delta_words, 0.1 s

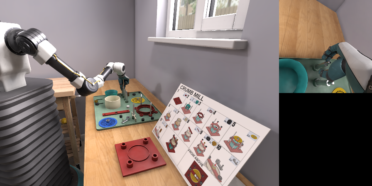R -142 417 1199, 0 100 0, 20 0 98, 30, tips 15 24 124, 24 69 125, 6 69 125, -10 40 66, -21 39 59. Base. Camera 490, 0 36 93, 100 -1 0

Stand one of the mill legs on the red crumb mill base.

R up 1 tipaway 0 close 1t500502500i500498500m500498500r500500500l499500500 B500500500
